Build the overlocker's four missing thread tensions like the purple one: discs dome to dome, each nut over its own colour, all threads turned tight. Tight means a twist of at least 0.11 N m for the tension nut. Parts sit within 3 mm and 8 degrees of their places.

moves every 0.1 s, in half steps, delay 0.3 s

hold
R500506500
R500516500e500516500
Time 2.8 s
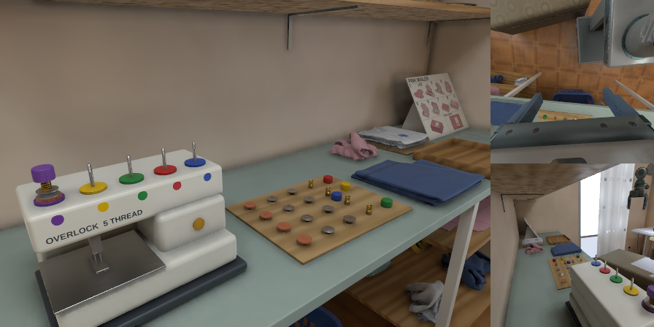C520 R623507342501600500432500427110e607436256

R500528500e500530500
R500528500e500532500
Re500518500
hold
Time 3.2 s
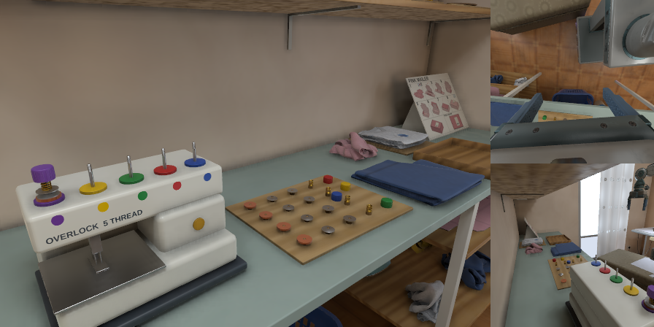C520 R623509342501600500432500427110e607436257

hold
hold
hold
B503500498
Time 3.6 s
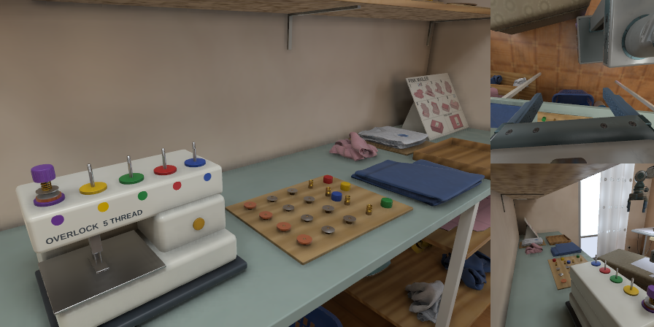C520 R623512342501600500432500427110e607441256

B512500493
B526500483
B540499473
B552498465
B561498461
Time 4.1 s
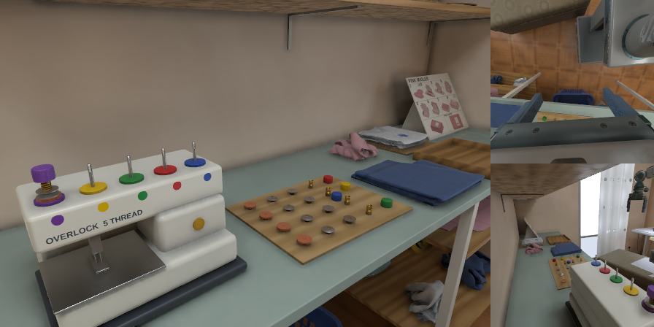C520 R622511343500600500431500427110e606441257

B566498460
B566498459
B562498459
B555498464
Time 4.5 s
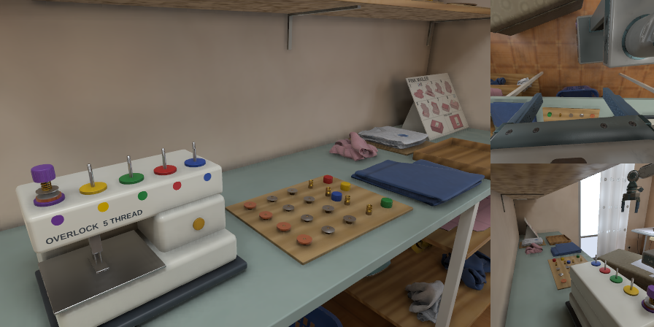C520 R613512359500600500424500435110e587441276

B545498472
B533499481
B518499491
R502500496
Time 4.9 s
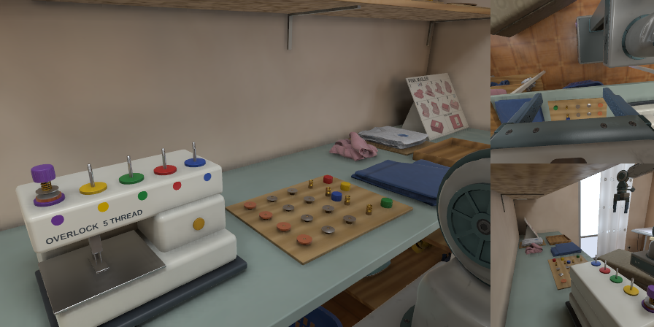C520 R607512372501600499418500443110e575441290

hold
hold
hold
hold
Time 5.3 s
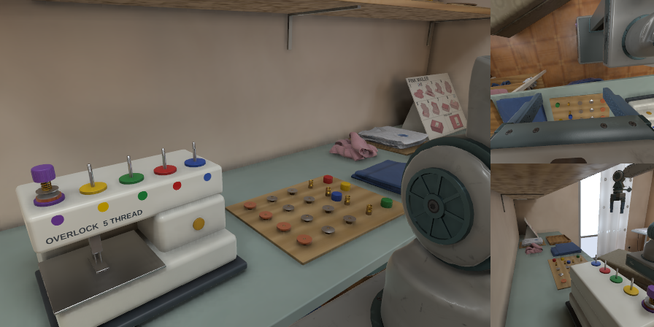C520 R606512376500600500416500445110e570441297

hold
hold
hold
R471528515500516500460 B500500500
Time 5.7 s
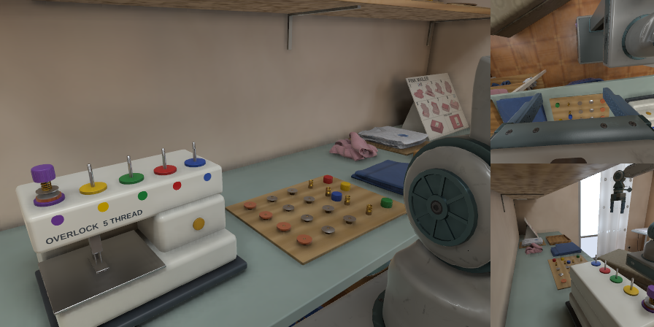C520 R606512376500600500416500445110e570441297

R442556530502530501460
R424572540500538500460
R426572541500538500477
R429572540499538502500
R426572541501538503500
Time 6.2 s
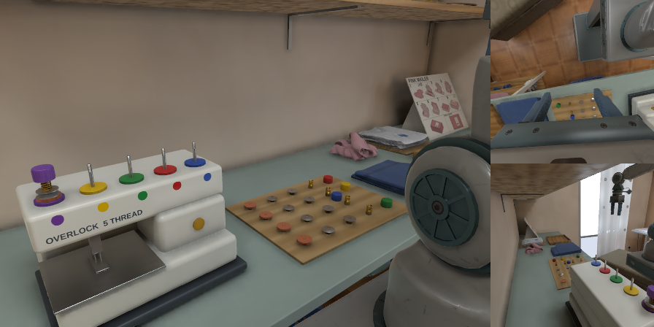C520 R600517379500600500411500454070e569440299

R426570541502540501500
R427570539500540500500
R427570539500538500500
R426570541500538500500
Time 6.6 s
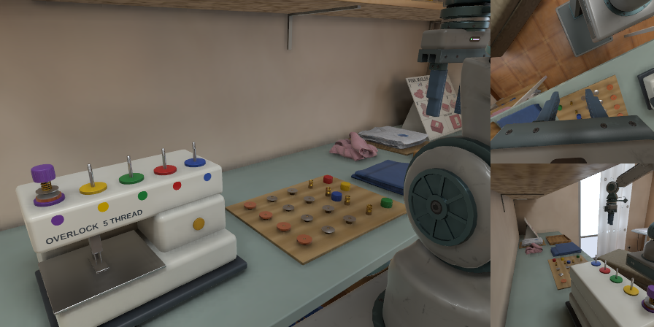C520 R586532387500600500402500479047e565438309

R426570541502538501500
R427570539502538501500
R427572539500538500500
R427572539500538500500
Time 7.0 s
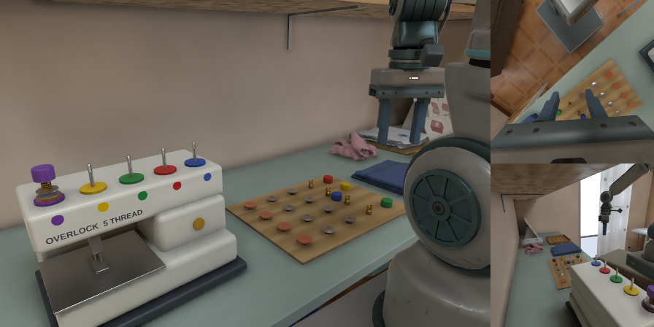C520 R571546395501600499400501506047e559438323

R426570541501540503500
R426570541501538503500
R427570539502538501500
R425570538500538500500
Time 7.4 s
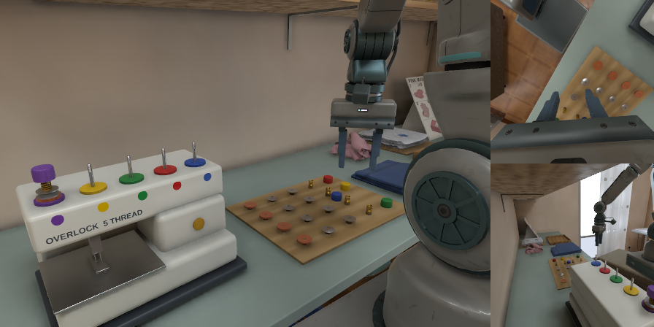C520 R556561403501600499405501532047e551441340

R425570538500538500500
R429570540500538500500
R438562535502534501500
R445550528502528501500
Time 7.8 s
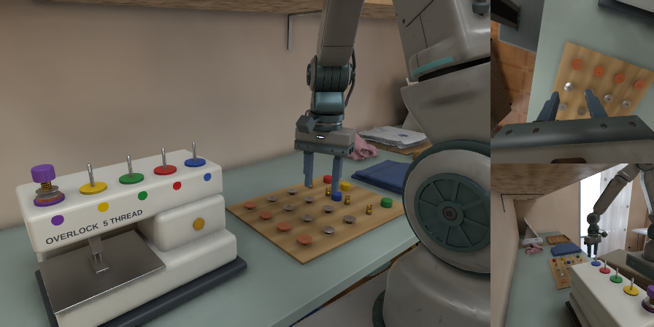C520 R541575411500600500418501557047e539448356

R460536519502520501500
R474526514499514502500
R488512508
R497504503
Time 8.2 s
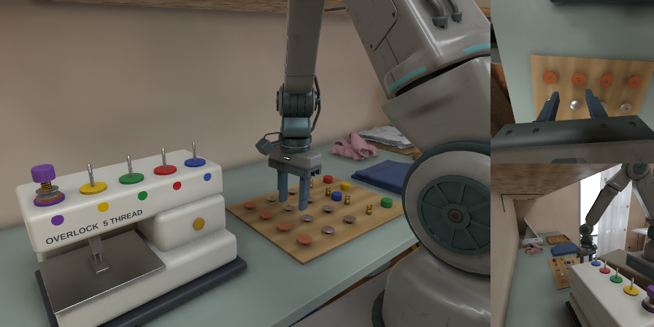C520 R528588418501600500433501575047e528458367

R500500500502500501500
hold
hold
R502508492
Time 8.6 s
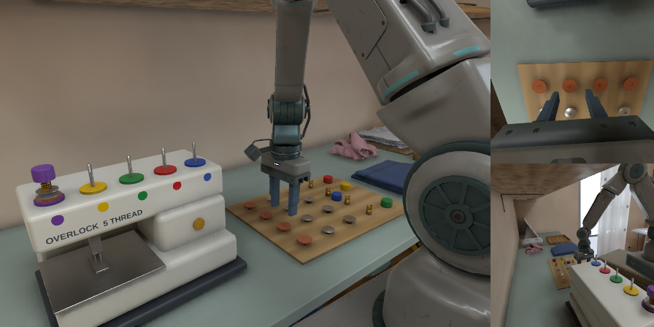C520 R524591420500600500438500579047e525461369

R502520486
R503540488
R502550496
R502544501
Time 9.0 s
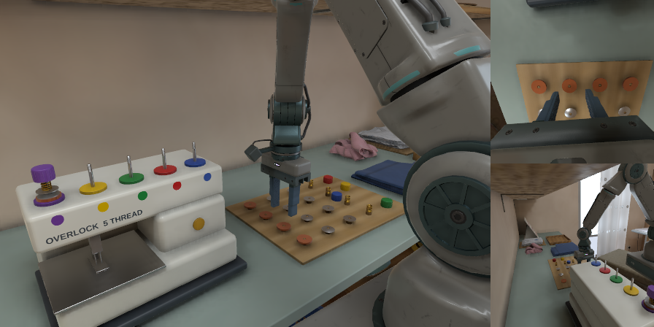C520 R525591420500600500438500579047e525461369

R500526500
R500512500
R500504500
hold
